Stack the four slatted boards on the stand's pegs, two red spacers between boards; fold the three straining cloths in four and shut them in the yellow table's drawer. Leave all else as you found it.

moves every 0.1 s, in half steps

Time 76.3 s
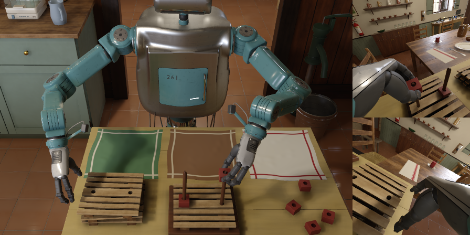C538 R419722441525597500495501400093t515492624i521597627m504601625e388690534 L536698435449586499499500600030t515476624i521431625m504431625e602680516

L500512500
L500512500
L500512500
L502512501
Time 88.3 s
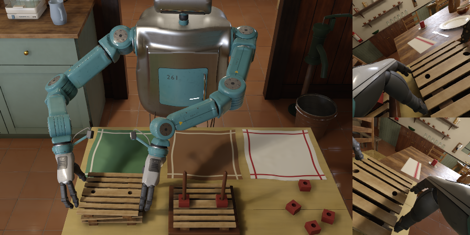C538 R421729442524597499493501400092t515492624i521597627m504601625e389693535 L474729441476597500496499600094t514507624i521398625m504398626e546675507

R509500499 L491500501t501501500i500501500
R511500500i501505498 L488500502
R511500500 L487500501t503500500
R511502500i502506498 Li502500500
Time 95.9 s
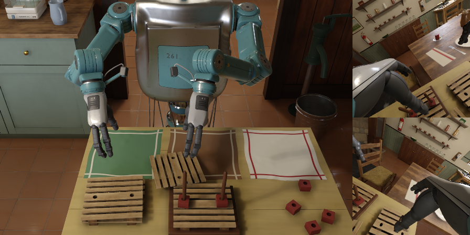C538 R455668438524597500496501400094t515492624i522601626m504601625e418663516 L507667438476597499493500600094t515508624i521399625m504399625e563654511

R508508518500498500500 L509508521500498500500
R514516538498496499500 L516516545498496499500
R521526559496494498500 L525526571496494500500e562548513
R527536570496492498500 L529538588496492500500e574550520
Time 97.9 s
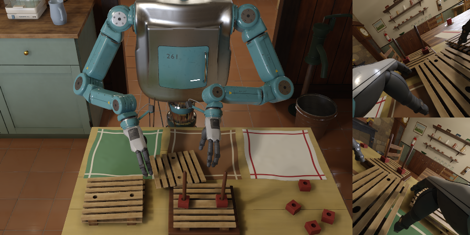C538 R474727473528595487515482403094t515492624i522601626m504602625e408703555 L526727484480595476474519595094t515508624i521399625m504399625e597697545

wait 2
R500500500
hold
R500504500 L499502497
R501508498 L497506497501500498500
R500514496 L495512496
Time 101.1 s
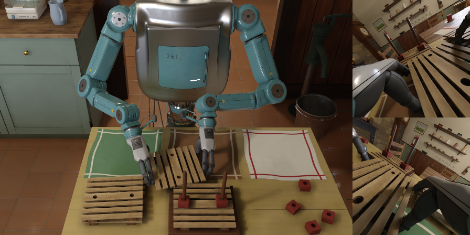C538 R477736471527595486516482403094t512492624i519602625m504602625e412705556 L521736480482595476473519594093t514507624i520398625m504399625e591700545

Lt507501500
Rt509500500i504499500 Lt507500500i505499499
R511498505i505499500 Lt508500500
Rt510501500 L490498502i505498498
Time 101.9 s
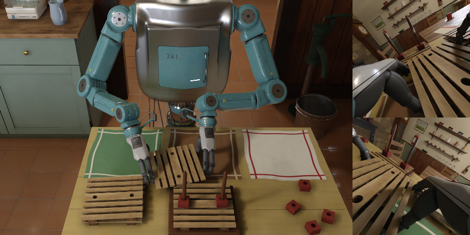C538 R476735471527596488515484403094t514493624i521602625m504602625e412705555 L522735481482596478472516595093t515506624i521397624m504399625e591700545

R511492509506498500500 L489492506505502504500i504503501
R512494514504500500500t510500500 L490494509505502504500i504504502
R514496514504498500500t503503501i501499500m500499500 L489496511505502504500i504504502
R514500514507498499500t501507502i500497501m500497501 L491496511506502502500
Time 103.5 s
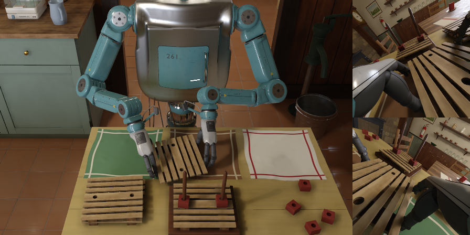C538 R478736481524597502521497402090t510495625i518600626m504600625e411704555 L523736493479597489467503594092t516506624i521399626m504399625e592702549

R515498511500494500500i503501500 L495498513501496503500
R518500509501492498500 L495498513502494501500
R518500508503490499500 L495498513502494501500
R517500507503490499500 L495498513501494503500i503503500
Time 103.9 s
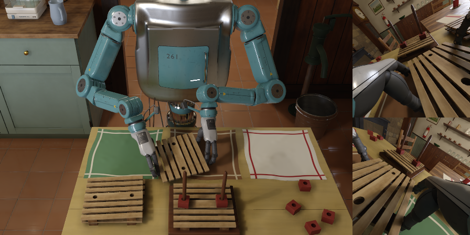C538 R480736482523597504526498403091t510495624i517600626m504601625e411704554 L524736496479597490462502593092t515506625i521399626m504399625e592703550

R519500506501490498500 L495498511501494503500
R519500506501490498500 L495498513501492503500
R520500504501488498500 L495498513501492503500
R522500505503488499500 L495498511499492502500
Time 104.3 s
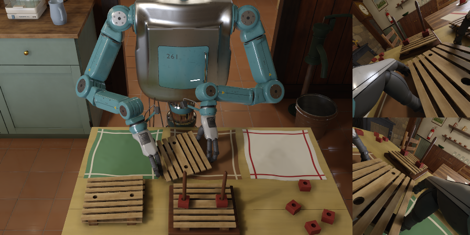C538 R482736482522597507532499405091t510495624i517600626m504601625e412703552 L524736499479597489456501590092t515506625i521399625m504399625e591705552

R522500505503488499500 L495498511499490502500
R522498505501488498500 L495498513501490503500i503502501
R523498503501486498500 L494496510499490502500
R523500501501486498500 L494498508499490502500
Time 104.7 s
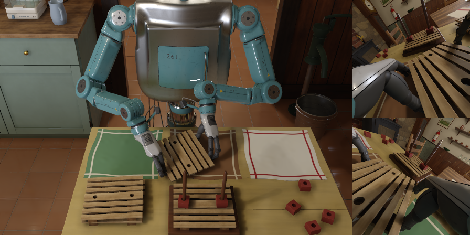C538 R484736482521597509539500408091t509495624i517600626m504601625e412702550 L525736502480597488449500586092t515506625i521399625m504399625e589706554

R522500500501488498500 L495498507499490502500
R522500500501488498500 L496498505499490502500
R522500498501486498500 L494498504499490502500t507498500
R525500497501484498500 L494498504499488502500
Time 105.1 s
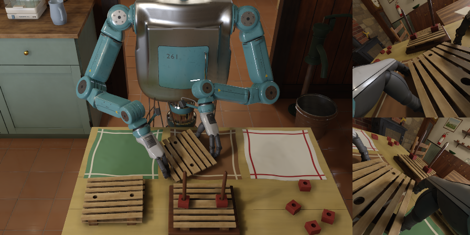C538 R486737481520597511546500411091t509495624i517600626m504601625e414701547 L526737504481597487443500582092t515506625i521399625m504399625e587708556

R525500497501484498500 L493498506499486502500i504503501
R525500497501484498500 L493496506500486500500
R526500495501482498500 L494496504500486500500
R526500495501482498500 L491498505499484502500
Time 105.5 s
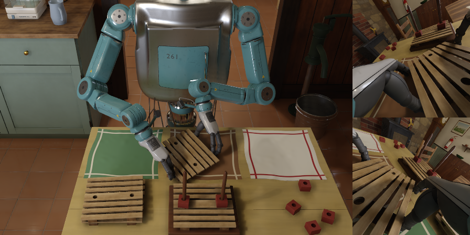C538 R490737478519597514556501417091t509495624i517600626m504601625e416699543 L526737506483597485434500575091t515505624i521399625m504399625e583710557

R527500498501482498500 L491498505499484502500
R524500499501484498500 L492498503499486502500
R523500501501486498500 L494498500497490501500
R522500500501488498500 L494500500497492501500i504503501
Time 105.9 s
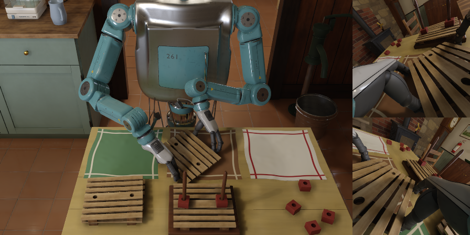C538 R493737477517597516565501424091t509495624i517600626m504601625e419698539 L526737508484597483426500568091t515505624i521399625m504399625e580711558

R516502504501492498500 L494500500499494502500
R513504505501494498500 L495500496
R512508507 L493504495
R510510506 L494508493
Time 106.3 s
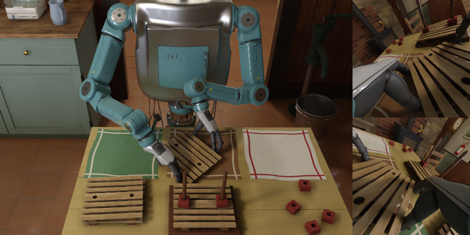C538 R494738476517597516567501426091t509495624i517600626m504601625e420698538 L526738509485597483424500565091t516505624i521399625m504399625e578712560

R510510508 L496506494
R510506508 L496504494
R510504508
hold
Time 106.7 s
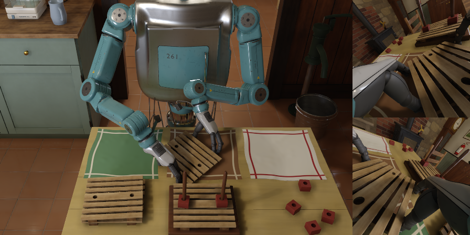C538 R494739476517597516567501426091t509495624i517600626m504601625e420698538 L526739509485597482424500565091t516505624i521399625m504399625e578712561

hold
R516520498501498498500 L513516499m500499500
R522528489 L532524502498502504500
R512504492503502499500 L537500505500506504500m499497501
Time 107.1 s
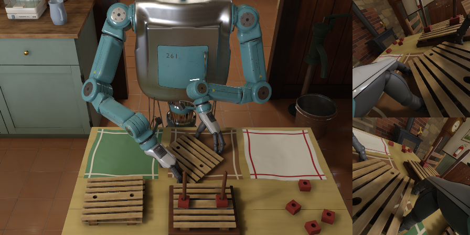C538 R496740474519597515567498426089t513494624i520600626m504595624e422698538 L529740509484597480425502566088t520504624i524401626m507402624e582712563

R499478497506508502500 L534472501503510503500t502498501i501503501m498496502
R487468501504516502500 L529466493503518503500t499499501i498500500m497498501
R480474511502524501500t501502500i500498500m500498500 L524476488502524501500t495500500i497500499m499503500
R476488522502530501500t501503501m500498500 L522488479500530500500t495497500i497500500m500501500
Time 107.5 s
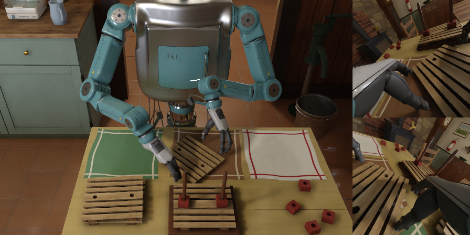C538 R493735476521597514556500417090t515495625i521599626m504600625e420698539 L535734507481597484436500577087t518503625i522402626m504400625e591709563

R478494528502534501500t501510502i500494501m500496500 L521492470500534500500t496500499i498499499m500501500e559466488
R481496531500538500500t500502500i500497500 L519494469500536500500i499501500e560462486
R484496533500538500500t500505500i500498500 L517496468500536500500t499494501i500504501m500503500
R489500532500534500500t500495498i501502499m500498500 L513498469499534502500t499499500i500501500m500502500
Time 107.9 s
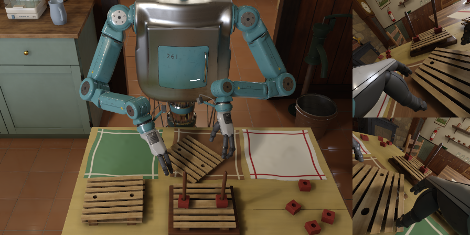C538 R489734481524597509534500406082t515500625i521595626m504597625e416703548 L539734502478597489456500590085t516502625i521403626m504400625e603702560

R491502531502532501500t500500499i501498499m500495500 L511500468499532502500t499497500i500502500m500504500
R493500532502532501500t500501499 L509500469500532500500i500501499m500505500
R493500532500532500500t500504500i500496500m500495500 L509500469500532500500t500498499i500502499
R493500532499534502500t500502500m500499500 L507500468500532500500t500497500i500502500m500505500
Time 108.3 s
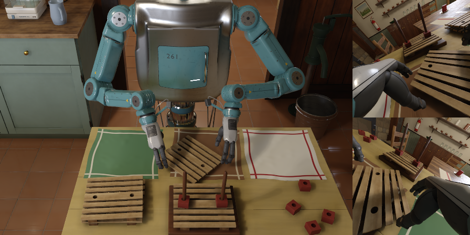C538 R487734489525597502506501400076t515501624i521593625m504591625e418708556 L541734494476597496482500598077t515498624i521406626m504406625e611695558

R494500534499534502500t500509501i499493501m500497500 L506500466500532500500t500497500i500504500m500505500
R496502535502532501500t500502500i500498500 L506498466500532500500i500504500
R497502533502532501500t500505500i500497500 L505500467499532502500m500503500
R500500530502532501500t500513500i500492500m500495500 L502500468499532502500t500497500
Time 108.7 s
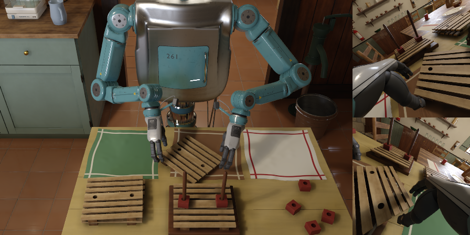C538 R486734496525597496481501402067t515506625i521588626m504589625e423712564 L541734487475597502507500600070t515496625i521410626m504411625e615689554

R502500531500532500500t500501500i500499500m500499500 L500500470500532500500t500490500i500504500m500503499
R505504530501532503500t500496500i500502500m500501500 L495502470498532499500t500499500i500501500m500501500
R509504530501534503500e540512519 L493502471498532499500t500503500m500499500
R512504529501534503500 L488504471498532499500
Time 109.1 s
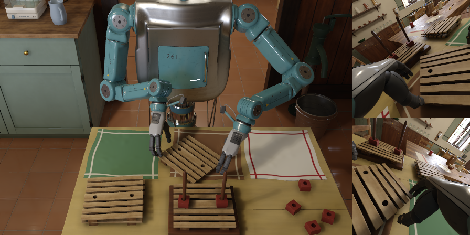C538 R488734502523597490457501410068t515506625i521588626m504590625e431715569 L540734481477597507531500595067t515494625i521412626m504411625e615685549

R514506529501532503500 L486504471499532497500m500499500
R518508529503532503500 L482506471499532497500
R522510531503532503500m500499500 L480506470498532499500e479484461
R523510529502532501500 L479508472498532499500
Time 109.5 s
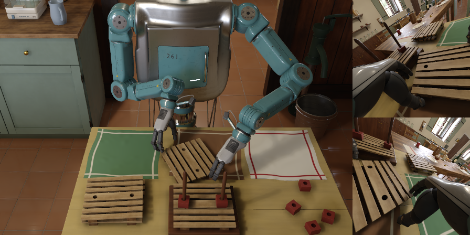C538 R491735509518597486436501423070t515505625i521589626m504590625e442717573 L536735474480597511553501585069t515495625i521411626m504411625e611682541

R522510524502530501500m500498500 L480506475499530497500
R519510521504522502500 L482504482499522497500
R515510517504514502500 L488502488498514499500
L493502495500508500500
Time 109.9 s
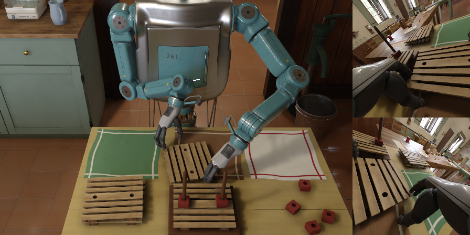C538 R495735512514598483425499434071t515505625i522591625m504591625e451717576 L533736471483598513565501576070t515495625i521411625m504411625e606681535

Ri499497500m500496501
hold
Ri499496500m500495501
Rm500495500 Li501501500
Ri499496500
L500502500
L502504501
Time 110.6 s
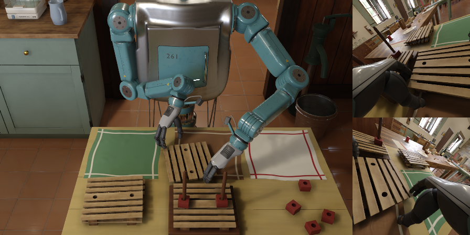C538 R494736512514598483425499434070t515505625i521589625m504590625e451717576 L533736471483598514565501576070t515495625i521411625m504411625e605681535

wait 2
Ri499496500m501496500
hold
R504506502 L500498500
R504502502m500496500 L500492500
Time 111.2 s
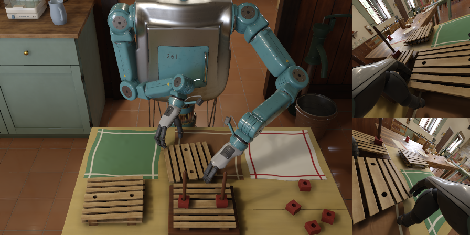C538 R495735512514598484425500434069t515505625i521588625m504589625e452717576 L533736471483598514565500576070t515495625i521411625m504411625e605681535

R502496501503500497500 L500486500
R501488498m500497500 L500480500
R501484498i500501500 L498476499
R501486498i500502500m500502500 L498476499
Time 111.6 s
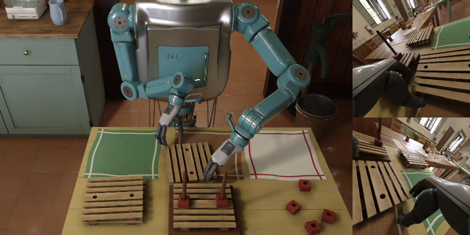C538 R495733512515598485425501434066t515505625i520586625m504585625e453717575 L533732471484598514565501576069t515495625i522412625m504411625e606680535

R499490497i501503500m500503500 L500484500
Rm500503500e496500490 L500492500
R500500500m500502500
hold
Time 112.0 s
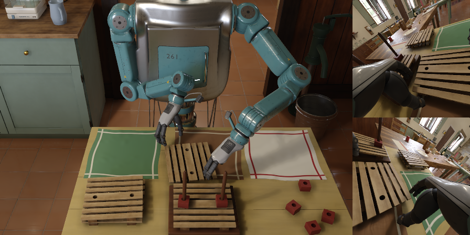C538 R495732512515598485425501434069t515505625i521588625m504589625e452717574 L533730471483598514565501576069t515495625i522412625m504411625e607679534

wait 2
R500498500 L500500500
R500488500e500488500 L500488500e492502508
R500470500e499470502 L500470500498500499500e485498515
R500458500e499458502 L499458502e480488518
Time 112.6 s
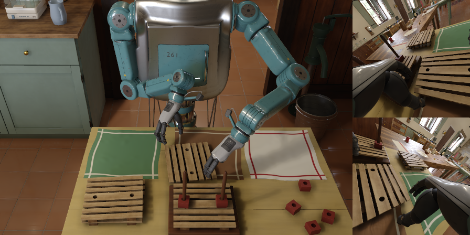C538 R495730512515598485425501434069t515505625i521588625m504589625e452714574 L533728471483598513565501576069t515495625i522412625m504411625e605679536

R500456500e499456502 L499456502e479482515
R500462500e498456504 L500464500e477482514
R500476500e498468504 L501478498e479494513
L500494500e485506509
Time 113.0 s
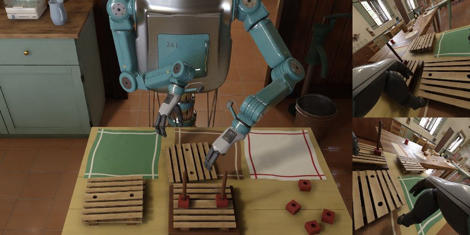C538 R495721512515598485425501434069t515505625i521588625m504589625e452705574 L533719471484598513565501576069t515495625i522412625m504411625e601676539

Le494508504
hold
R500500500
hold
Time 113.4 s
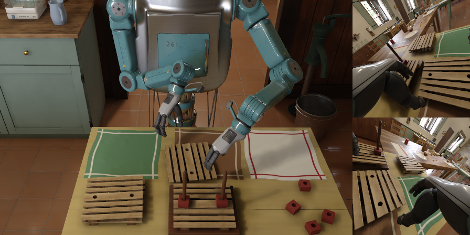C538 R495721512515598485425501434069t515505625i521588625m504589625e452705574 L533719471484598513565501576069t515495625i522412625m504411625e600677540

R497500497500498500500t500498499i500502500m500502500 L502500501502498501500t500501500i500498500m500499500
R490500492500492500500 L505500504502494501500
R483500484498486499500t500496500i500504500m500504500 L509502510502486501500t500504500i499496500m500496500
R475500477498478499500t500497500 L511504515502480501500
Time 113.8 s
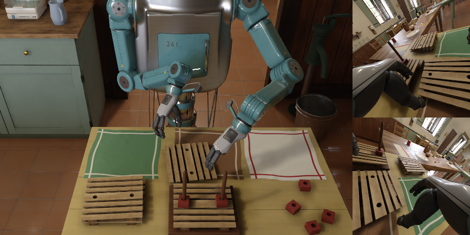C538 R493721510516598485429501430073t515503624i521591625m504591625e449705574 L534719472483598513561500579072t515497625i521409626m504409625e601677541

R472502473498474499500t500497500i500503500m500503500 L512506518501476503500t500505500i500496500m500495500
R471502471498474499500t500497500i500503500m500503500 L514506519501474503500i500497500
R474502470498472499500t500496500i500504500m500504500 L511506520502474501500t500504500i500496500m500496500
R478504469499472497500i500504500m500504500 L509508519502474501500i500497500
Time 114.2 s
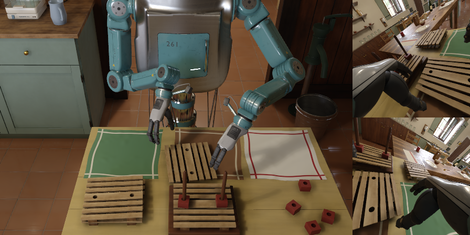C538 R487721504519597488444501417082t515498624i521595625m504595625e438705572 L537720476479597511545500589083t515502625i521405626m504404625e605680547

R484506472499474497500t500497500m500503500 L507510520502474501500t500503500i500497500m500497500
R490506472498474499500i500502500m500502500 L504510521502474501500
R493506471498472499500t500498500i500502500m500502500 L504510521502474501500t500502500i500498500m500498500
R497508471498472499500e464488477 L502512520500474500500
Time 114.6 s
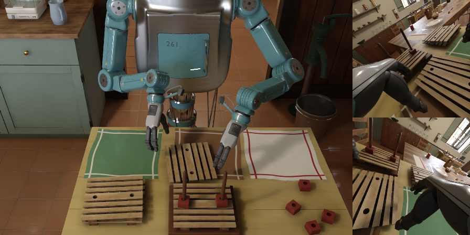C538 R485723499522597491460500408088t515495624i522598625m504598625e430703569 L538722480477597508529499596088t515505625i521402626m504402625e606683553

R499510471500474500500t500498500i500502500m500502500 L500514522500472500500t501501500i500498500m500498500
R500512470500474500500 L497516523500472500500i500499500
R501516470500472500500m500502500 L499516523501474498500t500501500i500499500m500498500
R501518470500472500500t500499500 L499518523501474498500
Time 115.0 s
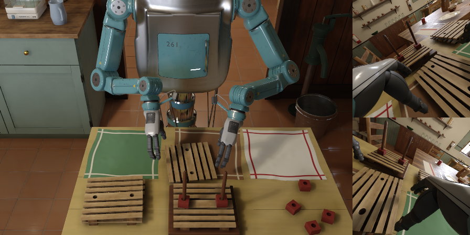C538 R485725492523597496480500402092t515493624i522601625m504600625e424700564 L538725484475597503508499600092t515506625i521399625m504400625e604688559

R501518470501474498500 L496518524500474500500t500501500
R503520471499474497500 L495520524500474500500
R502520475498478499500 L495518522500478500500
R503514482500484500500 L496514516500484500500
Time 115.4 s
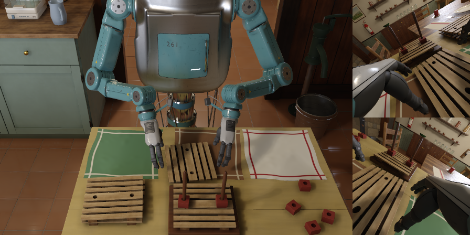C538 R485730486524597501502500400094t515492624i522601625m504601625e420697559 L537730490475597498487499599094t515507624i521399625m504399625e600693565

R503508488500490500500 L498510510500490500500
R500504496500494500500
hold
hold
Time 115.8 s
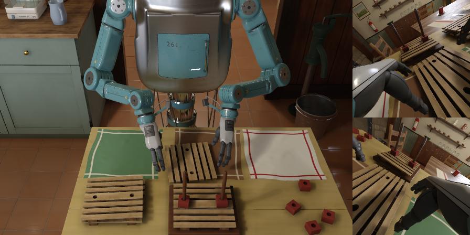C538 R485731484524597502507500400094t515492624i522601625m504601625e420696558 L537731491476597496483499598094t515507624i521399625m504399625e598695566

hold
R500506500 L500506500501498498500
R501514498 L497512501
R503520499 L496518500
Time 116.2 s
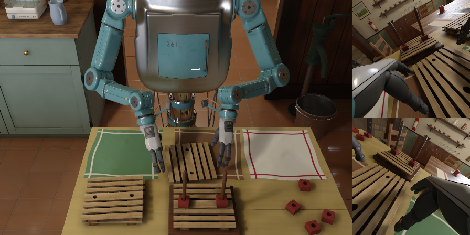C538 R485733484524597502507500400094t515492624i522601625m504601625e420697558 L536733491476597497482499598094t515508624i521399625m504399625e597695566

R503522499500498500500 L496524500
R504524500 L494524500
R504522500 L492522499
R504518500 L492516499
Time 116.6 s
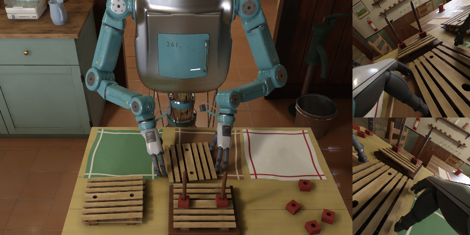C538 R486738484523597502508501400094t515492624i522601625m504601625e421697559 L535738491476597497482499598094t515508624i521399625m504399625e596696567

R506512500 L496512500
hold
L498502499
hold
hold
